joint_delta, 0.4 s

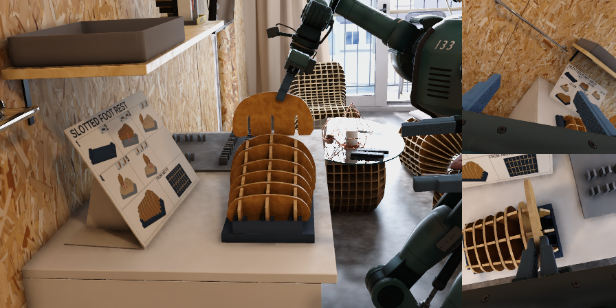R joints 125 37 -108 118 -89 81 90, 447 -134 259, 42 -8 -90, -19 -98 0, 6. L joints -10 32 69 119 -86 74 -12, 354 508 297, 97 -23 -7, -19 -92 35, 110. Torso joints 312. Base. Camera 646 1229 546, -4 -95 -30, -100 6 -5

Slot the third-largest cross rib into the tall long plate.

R485502485513475484515494 L500501500500500500501500 B500500500
